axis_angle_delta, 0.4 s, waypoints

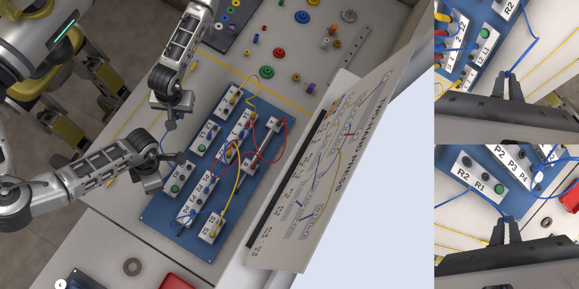R 451 -171 96, 18 -18 -97, 75 -61 25, 11. L 398 41 111, 12 9 -99, -92 -36 -14, 11. Base. Camera 649 -335 1163, -10 32 -94, 86 50 8

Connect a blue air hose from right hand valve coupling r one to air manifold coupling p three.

right position: 5.4 1.8 0.7; rotation: 0.70 -0.51 -0.50 25.8; gripper: 0.0
left position: 3.3 -7.0 0.7; rotation: -0.90 -0.33 0.30 23.0; gripper: 0.0
base: 0.0 0.0 0.0
